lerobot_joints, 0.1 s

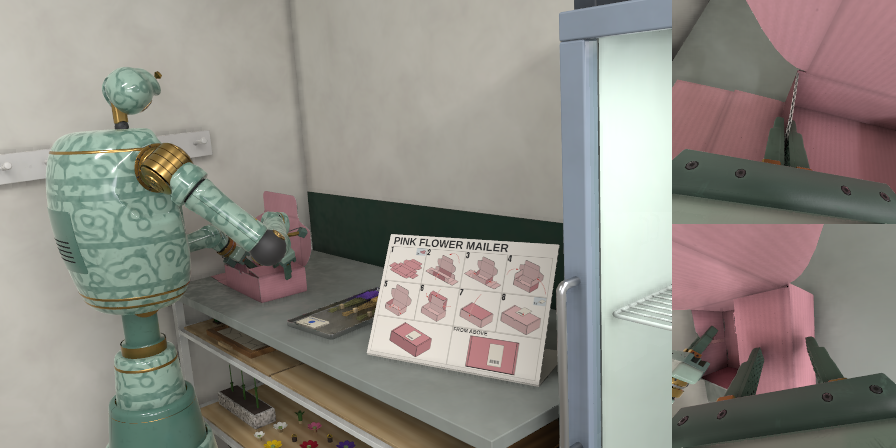R joints 39 30 -61 101 62 -69 77, 460 -47 88, 34 47 -82, 7 -88 -47, 55. L joints 6 7 -11 98 19 -64 26, 511 204 41, 70 -6 -71, -8 -100 0, 3. Torso joints 458. Base. Camera -662 -1779 635, 60 77 -20, 77 -63 -9
{"right_j1.pos": 38.5, "right_j2.pos": 29.7, "right_j3.pos": -60.5, "right_j4.pos": 100.7, "right_j5.pos": 62.3, "right_j6.pos": -69.1, "right_j7.pos": 77.4, "right_grip.pos": 50, "left_j1.pos": 5.7, "left_j2.pos": 7.2, "left_j3.pos": -11.4, "left_j4.pos": 97.6, "left_j5.pos": 18.9, "left_j6.pos": -63.9, "left_j7.pos": 26.4, "left_grip.pos": 2, "t1.pos": 458.0, "forward.pos": 0.0, "left.pos": 0.0, "turn_left.pos": 0.0}

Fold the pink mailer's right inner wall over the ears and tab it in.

{"right_j1.pos": 38.6, "right_j2.pos": 29.2, "right_j3.pos": -60.7, "right_j4.pos": 100.4, "right_j5.pos": 61.9, "right_j6.pos": -69.6, "right_j7.pos": 78.2, "right_grip.pos": 50, "left_j1.pos": 5.7, "left_j2.pos": 7.3, "left_j3.pos": -11.5, "left_j4.pos": 96.8, "left_j5.pos": 18.8, "left_j6.pos": -63.2, "left_j7.pos": 26.3, "left_grip.pos": 0, "t1.pos": 457.7, "forward.pos": 0.0, "left.pos": 0.0, "turn_left.pos": 0.0}
